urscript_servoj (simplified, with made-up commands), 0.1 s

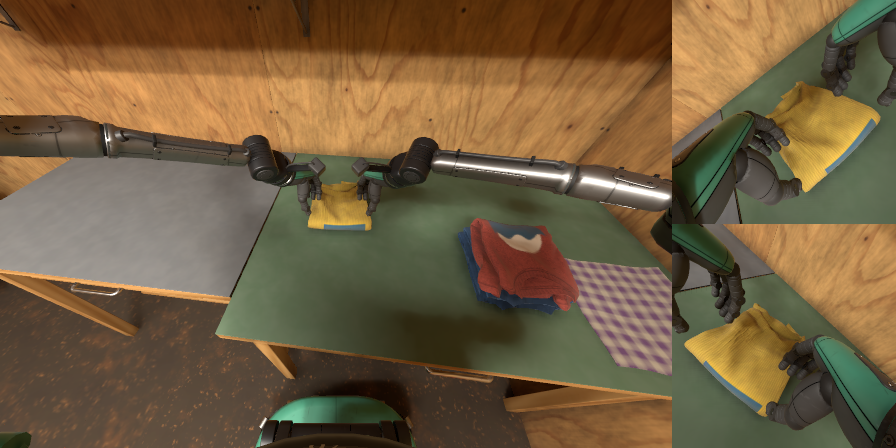R joints 95 41 -101 96 61 -46 58, 588 -79 887, -2 16 -99, 97 22 2, 45, tips 15 17 124, 21 77 125, 4 77 125, -13 78 121, -28 79 109. L joints 113 32 -125 92 74 -31 60, 592 64 884, -4 -15 -99, -96 30 -1, 46, tips 15 -16 125, 21 -77 126, 4 -77 125, -13 -78 122, -28 -79 109. Torso joints 243. Base. Head 0 40. Camera 140 0 1294, 68 0 -74, 0 -100 0
right: servoj([1.6538, 0.7239, -1.7558, 1.6719, 1.0612, -0.8064, 1.0073])
right: rq_move(134)
right: set_thumb([0.015, 0.017, 0.124])
right: set_index([0.021, 0.077, 0.125])
right: set_middle([0.004, 0.077, 0.125])
right: set_ring([-0.013, 0.078, 0.121])
right: set_little([-0.028, 0.079, 0.109])
left: servoj([1.9730, 0.5637, -2.1896, 1.6143, 1.2859, -0.5380, 1.0472])
left: rq_move(133)
left: set_thumb([0.015, -0.016, 0.125])
left: set_index([0.021, -0.077, 0.126])
left: set_middle([0.004, -0.077, 0.125])
left: set_ring([-0.013, -0.078, 0.122])
left: set_little([-0.028, -0.079, 0.109])
set_torso([0.243])
set_base([0.000, 0.000, 0.0000])
set_head([0.0006, 0.7014])

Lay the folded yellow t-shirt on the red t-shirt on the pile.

right: servoj([1.6187, 0.7119, -1.7715, 1.6539, 1.0469, -0.7814, 0.9966])
right: set_thumb([0.015, 0.016, 0.124])
right: set_little([-0.028, 0.080, 0.109])
left: servoj([1.8956, 0.5744, -2.1489, 1.6104, 1.2060, -0.5608, 1.0947])
left: rq_move(132)
left: set_middle([0.004, -0.078, 0.125])
set_torso([0.242])
